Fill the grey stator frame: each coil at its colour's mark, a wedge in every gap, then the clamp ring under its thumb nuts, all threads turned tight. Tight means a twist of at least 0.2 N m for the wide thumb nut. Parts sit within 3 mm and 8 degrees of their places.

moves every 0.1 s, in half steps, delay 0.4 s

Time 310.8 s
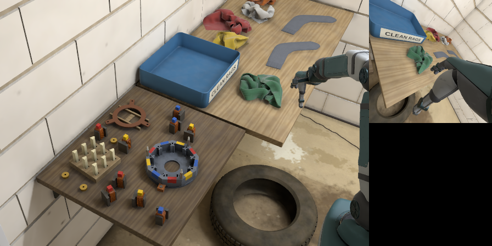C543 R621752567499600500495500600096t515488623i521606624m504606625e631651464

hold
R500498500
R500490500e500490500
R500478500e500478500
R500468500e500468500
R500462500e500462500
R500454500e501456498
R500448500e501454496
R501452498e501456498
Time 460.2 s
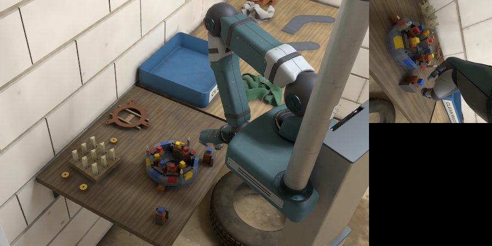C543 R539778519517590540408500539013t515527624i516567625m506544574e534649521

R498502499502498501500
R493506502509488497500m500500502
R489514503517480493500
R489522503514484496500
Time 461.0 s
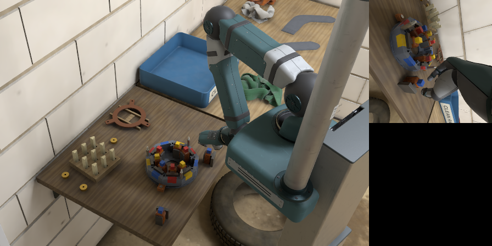C543 R538779520516587547405500532014t515526624i515567625m507544574e533653521

hold
hold
Rt500505500i500497500
hold
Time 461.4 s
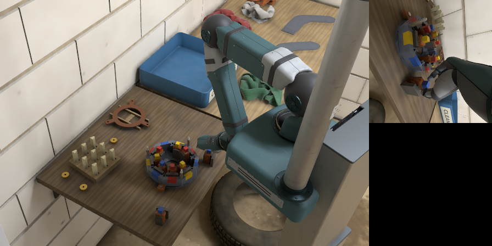C543 R537784520515585550404500529014t515526624i515567625m507544574e532658520

Rt500505500i500497500
Rt500504500i500497500
Rt500504500i500497500
Rt500499500i500497500
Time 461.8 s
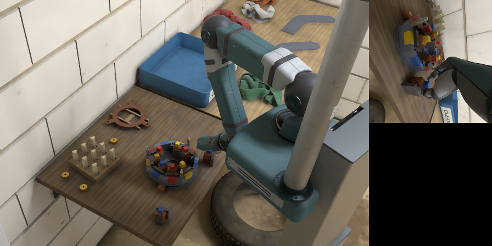C543 R537784520515585550404500529011t515528624i515566625m507544574e532659520

Ri500496500
hold
Ri500496500
Rt500503500i500499500
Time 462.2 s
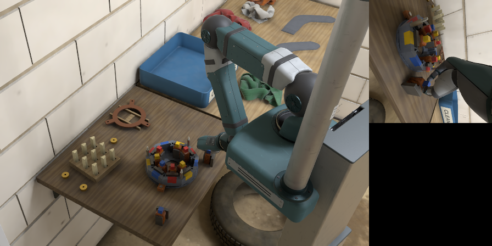C543 R537784520515585550404500529006t515532625i516562625m507544574e532659520

Rt501508498i501494498m500500498
Rt501513496i502490496m500500497
Rt501513496i502488496
Ri502488496m500500497
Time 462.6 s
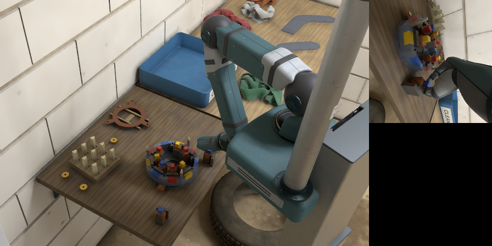C543 R537784520515585550404500529006t515530624i516560626m507544574e532659520

Rm500500497
Rm500500497
Rt501513496m500500497
R500498500
